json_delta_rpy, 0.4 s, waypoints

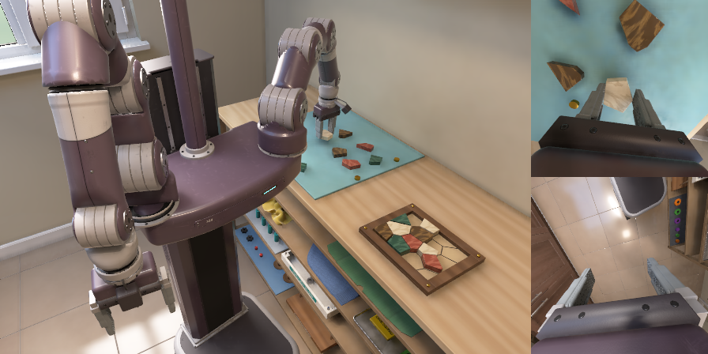R 246 -301 1068, 0 0 -100, 26 96 0, 94. L -163 601 912, 0 0 -100, -11 -99 0, 50. Base. Camera 680 -346 1645, -63 48 -60, 62 78 -2

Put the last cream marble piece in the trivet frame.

{"right": {"position": {"x": 0.2, "y": 0.1, "z": 0.0}}, "left": {"position": {"x": 100.1, "y": -24.9, "z": 28.8}, "rotation": {"roll": -0.2, "pitch": -0.1, "yaw": -26.3}, "grip": 0.48}, "base": {"forward": 0.1, "left": 0.0, "turn_left": 0.0}}
